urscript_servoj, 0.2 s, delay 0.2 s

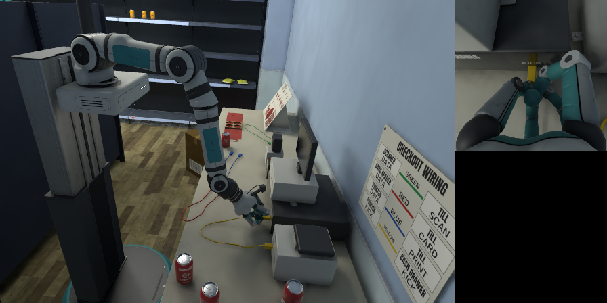R joints 16 83 85 -34 -36 163, 697 -98 37, 71 14 -69, -53 -55 -65, 16, tips 0 17 120, 19 -10 106, 6 7 134, 14 -17 88, -7 -4 133. Torso joints 981. Base. Camera 604 -949 760, -6 88 -46, 99 10 5
servoj([0.2809, 1.4556, 1.4812, -0.5878, -0.6301, 2.8416])
rq_move(229)
set_thumb([0.000, 0.017, 0.120])
set_index([0.019, -0.010, 0.106])
set_middle([0.006, 0.007, 0.134])
set_ring([0.014, -0.017, 0.088])
set_little([-0.007, -0.004, 0.133])
set_torso([0.981])
set_base([0.000, 0.000, 0.0000])

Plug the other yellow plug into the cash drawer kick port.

servoj([0.2800, 1.4518, 1.4886, -0.5839, -0.6332, 2.8375])
rq_move(227)
set_thumb([0.000, 0.019, 0.118])
set_index([0.019, -0.010, 0.105])
set_middle([0.011, 0.014, 0.133])
set_ring([0.013, -0.017, 0.093])
set_little([-0.015, -0.006, 0.133])
